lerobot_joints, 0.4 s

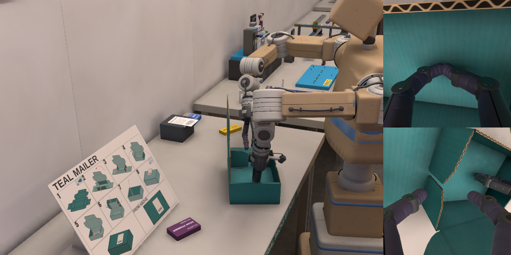R joints 88 39 -101 104 -50 11 45, 375 -120 892, -4 54 -84, -35 78 52, 54, tips 0 -35 146, 0 35 147. L joints 91 4 -116 98 -55 -11 97, 352 38 816, 11 -17 -98, -8 98 -18, 0, tips 0 0 143, 0 -9 145. Torso joints 502. Base. Camera 353 1469 1662, 14 -91 -40, -99 -14 -3
{"right_j1.pos": 88.3, "right_j2.pos": 39.0, "right_j3.pos": -101.1, "right_j4.pos": 103.6, "right_j5.pos": -49.5, "right_j6.pos": 11.0, "right_j7.pos": 44.8, "right_grip.pos": 43, "right_thumb_x.pos": 0.0, "right_thumb_y.pos": -35.5, "right_thumb_z.pos": 146.1, "right_index_x.pos": 0.0, "right_index_y.pos": 35.0, "right_index_z.pos": 146.7, "left_j1.pos": 91.0, "left_j2.pos": 3.5, "left_j3.pos": -115.5, "left_j4.pos": 97.8, "left_j5.pos": -54.8, "left_j6.pos": -10.6, "left_j7.pos": 97.4, "left_grip.pos": 0, "left_thumb_x.pos": 0.0, "left_thumb_y.pos": -0.1, "left_thumb_z.pos": 142.6, "left_index_x.pos": 0.0, "left_index_y.pos": -9.5, "left_index_z.pos": 145.1, "t1.pos": 501.9, "forward.pos": 0.0, "left.pos": 0.0, "turn_left.pos": 0.0}

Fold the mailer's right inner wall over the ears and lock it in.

{"right_j1.pos": 89.3, "right_j2.pos": 26.8, "right_j3.pos": -100.6, "right_j4.pos": 100.6, "right_j5.pos": -58.1, "right_j6.pos": 4.4, "right_j7.pos": 66.8, "right_grip.pos": 43, "right_thumb_x.pos": 0.0, "right_thumb_y.pos": -36.0, "right_thumb_z.pos": 146.2, "right_index_x.pos": 0.0, "right_index_y.pos": 35.1, "right_index_z.pos": 146.3, "left_j1.pos": 90.1, "left_j2.pos": 2.8, "left_j3.pos": -116.4, "left_j4.pos": 96.4, "left_j5.pos": -54.6, "left_j6.pos": -11.0, "left_j7.pos": 96.9, "left_grip.pos": 0, "left_thumb_x.pos": 0.0, "left_thumb_y.pos": -17.2, "left_thumb_z.pos": 132.0, "left_index_x.pos": 0.0, "left_index_y.pos": 25.2, "left_index_z.pos": 123.6, "t1.pos": 501.3, "forward.pos": 0.0, "left.pos": 0.1, "turn_left.pos": 0.0}
